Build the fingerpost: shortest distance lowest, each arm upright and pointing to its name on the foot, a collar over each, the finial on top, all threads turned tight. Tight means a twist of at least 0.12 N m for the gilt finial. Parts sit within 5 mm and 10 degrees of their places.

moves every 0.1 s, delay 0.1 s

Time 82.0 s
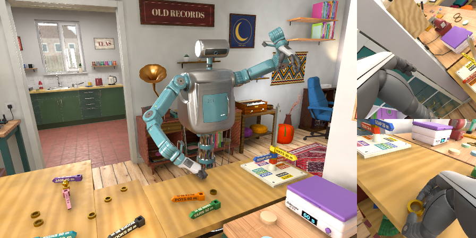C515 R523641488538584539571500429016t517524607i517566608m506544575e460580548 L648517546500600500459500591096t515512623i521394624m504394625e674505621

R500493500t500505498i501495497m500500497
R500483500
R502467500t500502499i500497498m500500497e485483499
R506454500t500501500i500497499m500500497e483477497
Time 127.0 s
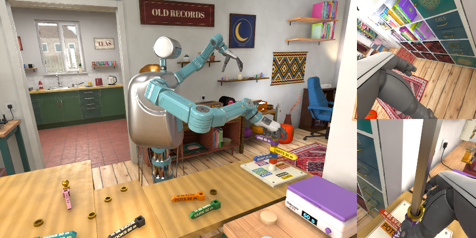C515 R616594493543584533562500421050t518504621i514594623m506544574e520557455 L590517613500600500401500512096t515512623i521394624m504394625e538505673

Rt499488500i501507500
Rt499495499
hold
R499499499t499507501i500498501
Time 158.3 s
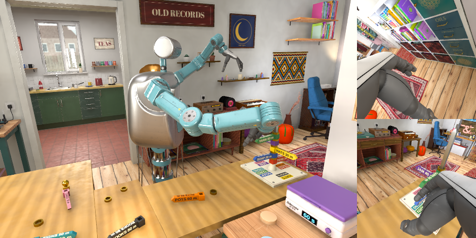C515 R567586456458585533561499580029t515516624i515576625m506544574e511556448 L590517613500600500401500512096t515512623i521394624m504394625e538505673

R453522470500478501500e488487489
R455525469500480500500e489487490
R456528472500481500500e488489492
R455532476499481500500e486496493
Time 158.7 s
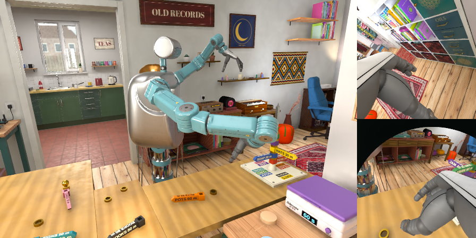C515 R547597442450585519534499594030t515516624i515577625m506544574e506551443 L590517613500600500401500512096t515512623i521394624m504394625e538505673

R456536484499480500500e482504494
R457541495499479500500
R460542504500480500500
R465539509500482500500
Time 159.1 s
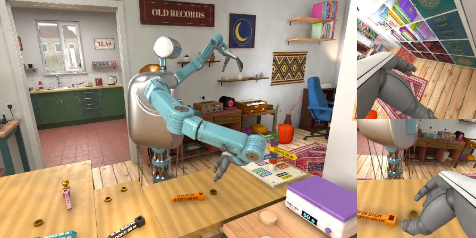C515 R529614437447585503505499600030t515516624i515577625m506544574e497554440 L590517613500600500401500512096t515512623i521394624m504394625e538505673

R473531510500486500500
R482521508500490500500
R490512505500494499500
R496505502
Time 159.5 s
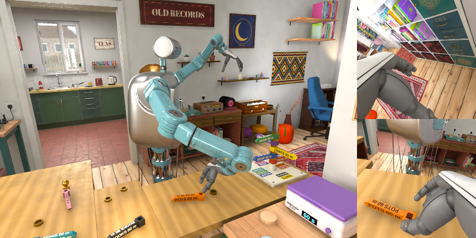C515 R520623440448585495489499599030t515516624i515577625m506544574e491556439 L590517613500600500401500512096t515512623i521394624m504394625e538505673

R500501500500500500500
hold
hold
R500507503
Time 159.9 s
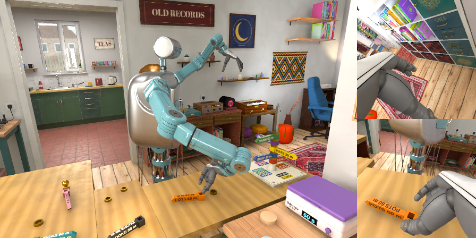C515 R520624440448585494489499599030t515516624i515577625m506544574e491556439 L590517613500600500401500512096t515512623i521394624m504394625e538505673

R500516505499501501500t500505500i500496500m500500499
R499522504t500502500i500498500m499500500
R500524503t500505500i500495500m499500500
R500519501t500504500i500495500m500500501
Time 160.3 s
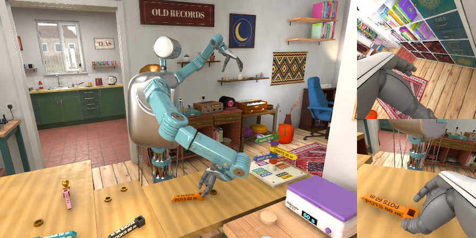C515 R520632442447584494490500599026t515519624i515575625m506544574e494560441 L590517613500600500401500512096t515512623i521394624m504394625e538505673

R500513500t500504500
Rt500504500i500495500
Rt500504500i500495500
R500500500t500504500i500495500
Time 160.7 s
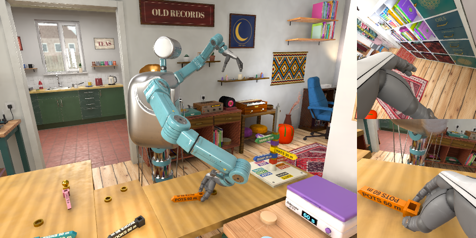C515 R520635442447585494489500599018t515524625i515569625m506544575e495562442 L590517613500600500401500512096t515512623i521394624m504394625e538505673

Rt500504500i500495500
Rt500505500i500495500
Rt500505500i500495500
Rt500504499i500496499m500500499
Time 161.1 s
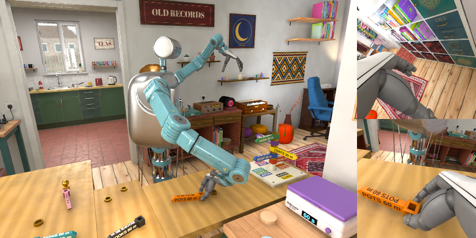C515 R520635442447585494489500599012t515527625i515565626m506544575e495562442 L590517613500600500401500512096t515512623i521394624m504394625e538505673

Rt500510497i501489497m500500497
Rt501517495i502483494
Rt502518494i503483494m500500497
Rt502519494i503481493m500500497
R500499500i503482494m500500497
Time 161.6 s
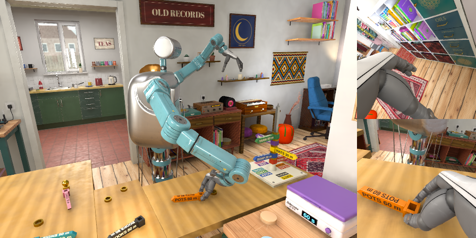C515 R520635442447585494489500599011t515528624i515564625m506544571e495562442 L590517613500600500401500512096t515512623i521394624m504394625e538505673

R500493500m500500497
R501484500m500500497
R502472501500501500500
R504462502500504500500m500500497
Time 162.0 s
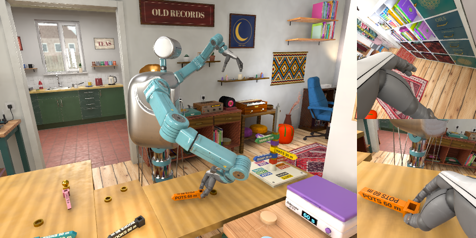C515 R520629442447585494490500599011t515528624i515564625m506544567e492559440 L590517613500600500401500512096t515512623i521394624m504394625e538505673

R512454507501511500500e490478491
R523450513501519500500m500500497e493478493
R529451517500525501500
R532453519500528501500
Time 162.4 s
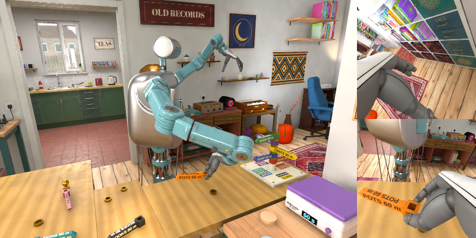C515 R528608447447585507515501599011t515528624i515564625m507544564e489550436 L590517613500600500401500512096t515512623i521394624m504394625e538505673

R533455519501530501500m500501498
R533457519501530501500
R533459520501530501500
R533460520501530500500
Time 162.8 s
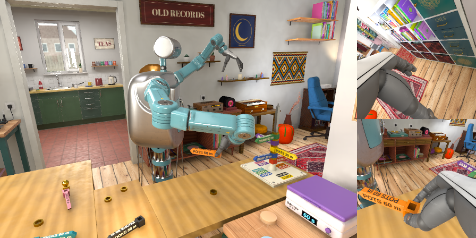C515 R542590457454584529555501583011t515528624i515564625m507545563e485544435 L590517613500600500401500512096t515512623i521394624m504394625e538505673

R535461520501530500500
R536463520501530500500
R538466520501530500500
R539469521501530500500
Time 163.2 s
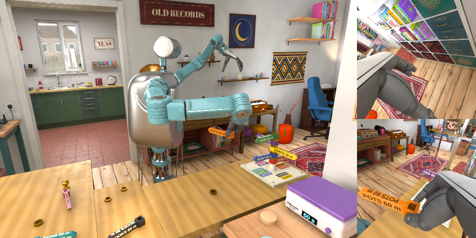C515 R558574467471584547585500552011t515528624i515564625m507545562e482540434 L590517613500600500401500512096t515512623i521394624m504394625e538505673

R542472521501529500500
R545474520501529500500
R546473518501530500500
R546471516501530500500e524495504
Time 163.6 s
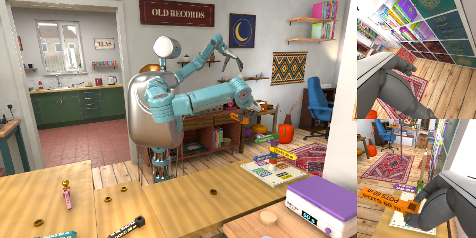C515 R577562477493583556599501512011t515528624i515564625m507545562e487539435 L590517613500600500401500512096t515512623i521394624m504394625e538505673

R544466513501530500500e530491506
R543462511500530500500e535488509
R541462510500530500500e538486512
R539463509500530499500
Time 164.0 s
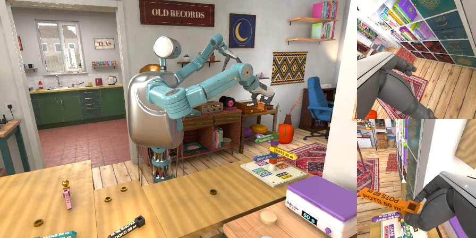C515 R595546483516582555595502469011t515528624i515564625m507545562e501535439 L590517613500600500401500512096t515512623i521394624m504394625e538505673

R534470509500530499500
R530479510500531499500
R524492512500531499500
R519502513500530499500
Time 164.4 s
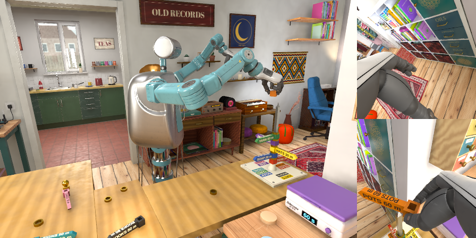C515 R609537488539581543573501432011t515528624i515564625m507545562e516529448 L590517613500600500401500512096t515512623i521394624m504394625e538505673

R515508513500528499500
R512510512500525499500e526495522
R508509509500518500500
R505505505500511500500
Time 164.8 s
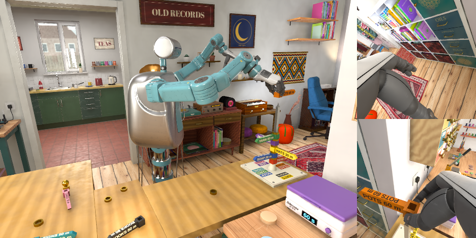C515 R614540492552581527545501411011t515528624i515564625m507545562e526527457 L590517613500600500401500512096t515512623i521394624m504394625e538505673

R502503502500506500500
hold
Rt500518495
hold
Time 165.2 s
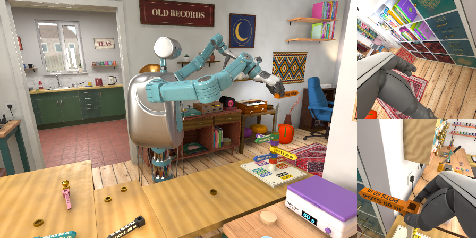C515 R615541493554581524540501408011t515528624i515564625m507545562e528527458 L590517613500600500401500512096t515512623i521394624m504394625e538505673

hold
R501503500499499501500
R501507500498499501500
R501514500498500501500t503519495
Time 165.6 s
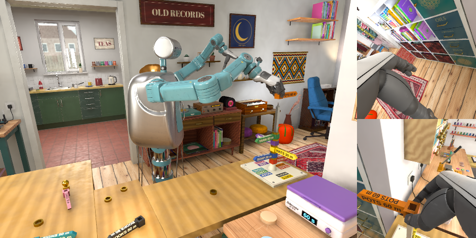C515 R615542493553582523541500409011t514528624i515564625m507545562e528528459 L590517613500600500401500512096t515512623i521394624m504394625e538505673

R501519500
R500520500499500501500
R500518500
R500517500
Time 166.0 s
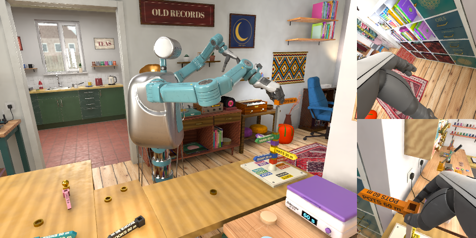C515 R615550493552583522541499409011t514528624i515564625m507545562e528532458 L590517613500600500401500512096t515512623i521394624m504394625e538505673

R500519500
R500525500e497509497
R500534500e497512497
R500542500e496517497
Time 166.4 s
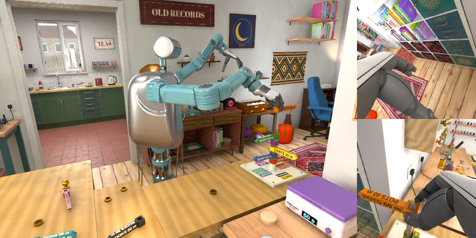C515 R615561493552583522541499409011t515528624i515564625m507545562e527536457 L590517613500600500401500512096t515512623i521394624m504394625e538505673

R500546500e496521498
R500541500e497519499
R500535500t502515496i503485496e498515500
R500523500t501506499i501494499
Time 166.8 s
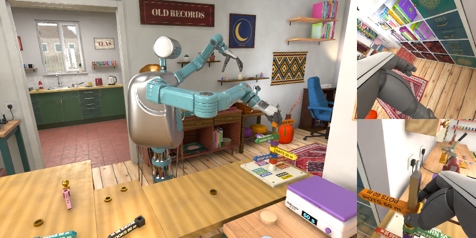C515 R615578493552583522541499409011t515528624i515564625m507545562e526544457 L590517613500600500401500512096t515512623i521394624m504394625e538505673

R500514500t500499500i500501500
R500507500t500499500
Rt500498500i500502500
Rt500498500i500502500
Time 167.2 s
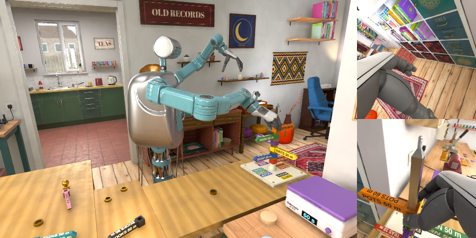C515 R615582493552583522541499409014t515526625i515566626m507545562e525545457 L590517613500600500401500512096t515512623i521394624m504394625e538505673

Rt500495500i500504500m500500501
Rt500496500i500504500m500499505
R500500500t500498500m500499506
Rm500500505
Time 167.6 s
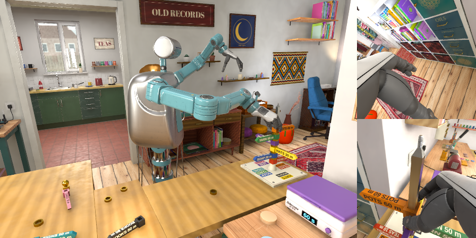C515 R615582493552583522541499409020t515522625i515570626m507544566e525545457 L590517613500600500401500512096t515512623i521394624m504394625e538505673

Rt500497500i499505500
Rt500487502i499515502m500500502
Rt500475501i499527500m500500502
Rt501470498i501527498m500499505
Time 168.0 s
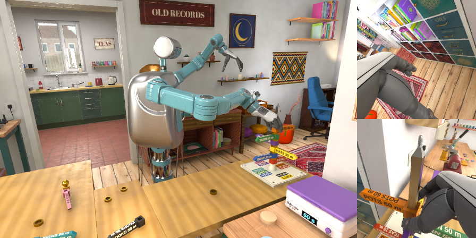C515 R615582493552583522541499409039t514511627i514585628m507544570e525545457 L590517613500600500401500512096t515512623i521394624m504394625e538505673

Rt501477496i501521496
hold
hold
Rt500498500m500500501
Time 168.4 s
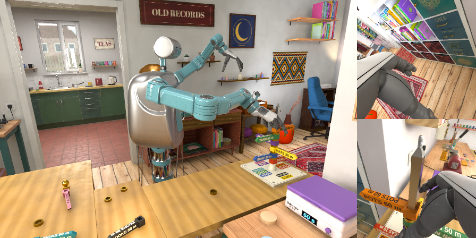C515 R615582493552583522541499409071t515489623i515606624m507543574e525545457 L590517613500600500401500512096t515512623i521394624m504394625e538505673

hold
hold
hold
R494496498t500502501i500492502
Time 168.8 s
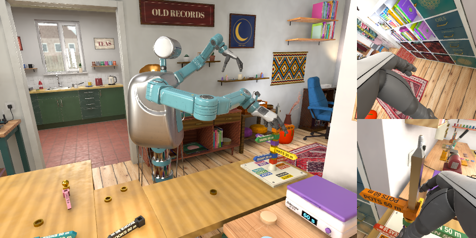C515 R615582493552583522541499409072t515488623i515606624m507543574e525545457 L590517613500600500401500512096t515512623i521394624m504394625e538505673

R487492495t500507501i500487502
R476485489t500511501i500483498
R468483482t500513501i500488495
R467489471t500511501i500489488
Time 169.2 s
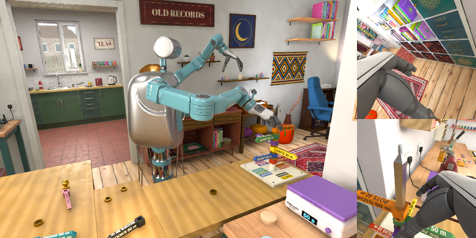C515 R606577488552582522541499409054t515497625i515588623m507543574e518543450 L590517613500600500401500512096t515512623i521394624m504394625e538505673

R470499460t500506499i501489484
R475513453i501493489e455496476
R479522450500499501500t500504493i501497493
R481528451500498501500t500510487i500499498
